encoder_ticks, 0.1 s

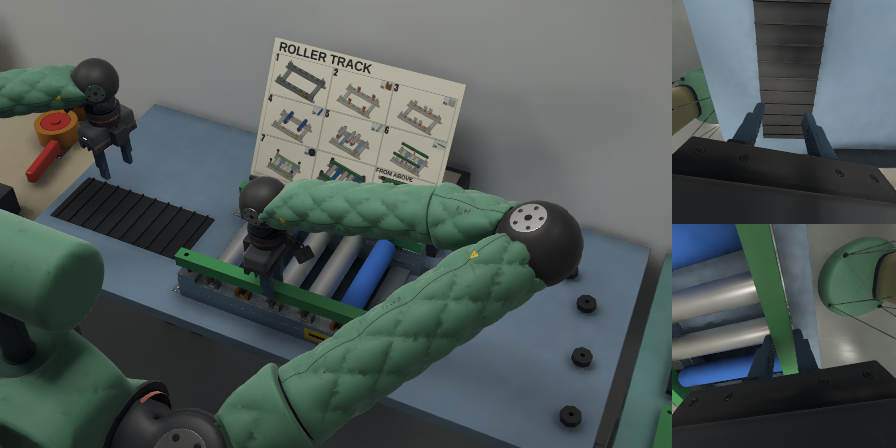R joints 119 40 -116 133 -79 71 -4, 538 -93 115, 0 0 -100, -100 -1 0, 25. L joints 104 65 -97 119 -82 92 -47, 658 339 160, 0 0 -100, 98 -19 0, 51. Torso joints 591. Base. Camera -390 -682 1322, 65 32 -69, 43 -90 -1
3401,2502,727,3565,1152,2852,2002,25,3230,2791,949,3405,1111,3095,1510,51,591,0,0,2048

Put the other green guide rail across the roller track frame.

3397,2502,725,3563,1148,2851,2002,0,3230,2791,949,3405,1111,3095,1509,51,591,0,0,2048
